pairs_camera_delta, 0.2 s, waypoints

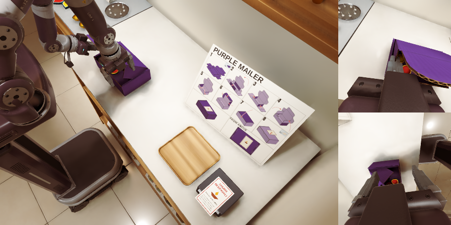R -188 -150 925, 8 43 90, -74 63 -23, 94. L -326 -304 1082, 60 -14 78, 68 60 -42, 2. Base. Camera 917, -1 -49 -87

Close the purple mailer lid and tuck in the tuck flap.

R: position x=+0 y=+0 z=+0 rotation rx=+0.3 ry=+0.0 rz=-0.1 | L: position x=+1 y=+0 z=+0 rotation rx=-0.1 ry=+0.3 rz=-0.2 grip=-2 | base forward=+1 left=+0 turn_left=+0.0
